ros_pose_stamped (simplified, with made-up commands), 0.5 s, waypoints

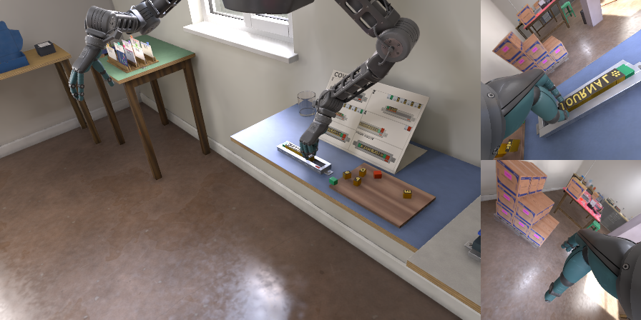R 583 -254 430, 0 0 -100, 100 0 0, 96, tips 15 -12 123, 21 106 124, 4 106 125, -13 107 122. L 51 205 29, -1 0 -100, -99 17 1, 12, tips 15 -27 124, 15 -63 126, 7 -45 63, -10 -44 55. Base. Camera 1063 957 891, -54 -63 -56, -68 72 -14
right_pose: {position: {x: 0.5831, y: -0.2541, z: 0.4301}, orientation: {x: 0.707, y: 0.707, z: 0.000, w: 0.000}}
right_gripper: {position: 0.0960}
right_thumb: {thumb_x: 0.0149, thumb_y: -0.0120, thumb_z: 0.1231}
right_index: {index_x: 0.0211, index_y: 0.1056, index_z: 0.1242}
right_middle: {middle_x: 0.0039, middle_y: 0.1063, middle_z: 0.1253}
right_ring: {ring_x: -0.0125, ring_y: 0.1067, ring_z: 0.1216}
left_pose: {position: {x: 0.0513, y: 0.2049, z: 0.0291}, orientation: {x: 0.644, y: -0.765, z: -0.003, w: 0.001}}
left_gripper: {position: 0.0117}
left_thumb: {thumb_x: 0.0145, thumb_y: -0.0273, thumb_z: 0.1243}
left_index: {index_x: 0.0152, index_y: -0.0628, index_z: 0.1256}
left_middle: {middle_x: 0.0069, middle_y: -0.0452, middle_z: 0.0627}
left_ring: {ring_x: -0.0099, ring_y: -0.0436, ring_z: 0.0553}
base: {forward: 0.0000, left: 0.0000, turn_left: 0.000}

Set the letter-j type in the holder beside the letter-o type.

right_pose: {position: {x: 0.5831, y: -0.2541, z: 0.4302}, orientation: {x: 0.707, y: 0.707, z: 0.000, w: 0.000}}
left_pose: {position: {x: 0.0514, y: 0.2049, z: 0.0289}, orientation: {x: 0.644, y: -0.765, z: -0.003, w: 0.001}}
left_gripper: {position: 0.0211}
left_thumb: {thumb_x: 0.0154, thumb_y: -0.0228, thumb_z: 0.1244}
left_index: {index_x: 0.0151, index_y: -0.0715, index_z: 0.1258}
left_middle: {middle_x: 0.0069, middle_y: -0.0432, middle_z: 0.0701}
left_ring: {ring_x: -0.0099, ring_y: -0.0404, ring_z: 0.0627}
